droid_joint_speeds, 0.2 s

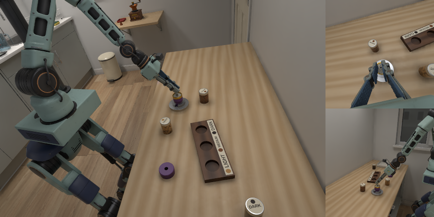R joints -85 35 -37 130 26 -8 17, 413 330 110, 57 16 -81, 25 -97 -1, 15. Torso joints 317. Base. Camera 726 -415 630, -38 69 -61, 92 33 -20

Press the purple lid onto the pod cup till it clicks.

[0.11, -0.18, -0.01, 0.09, -0.14, 0.06, -0.10, 0.60, 0.000, 0.000, 0.000, 0.00]
